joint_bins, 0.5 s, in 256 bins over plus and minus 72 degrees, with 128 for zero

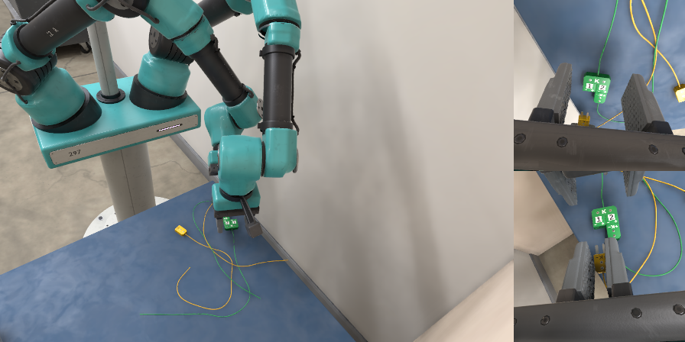R joints -43 61 101 84 -61 138, 548 119 863, 77 -30 -57, -35 -94 1, 15. L joints -7 48 93 150 -43 8, 628 79 866, 5 0 -100, -37 -93 -1, 54. Camera 1008 -196 1486, -55 46 -69, 54 83 12

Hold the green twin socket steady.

128 128 127 128 128 128 21 128 128 128 128 128 128 146
